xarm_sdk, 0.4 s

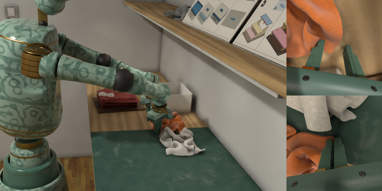R 603 -94 15, 6 16 -99, -84 -53 -13, 3. L 619 72 18, 16 11 -98, -78 62 -6, 36. Base. Camera 219 -1402 693, 21 91 -35, 98 -21 5
right.set_servo_cartesian([603.1, -93.9, 15.1, -172.3, 5.7, -57.0])
right.set_gripper_position(20)
left.set_servo_cartesian([618.7, 71.5, 18.1, -176.6, 10.4, -127.6])
left.set_gripper_position(280)
base.move(0.0, 0.0, 0.0)

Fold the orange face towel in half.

right.set_servo_cartesian([603.4, -94.0, 13.6, -172.3, 5.7, -57.0])
right.set_gripper_position(0)
left.set_servo_cartesian([619.4, 71.5, 12.2, -176.7, 10.4, -127.7])
base.move(-0.2, -0.2, 0.0)
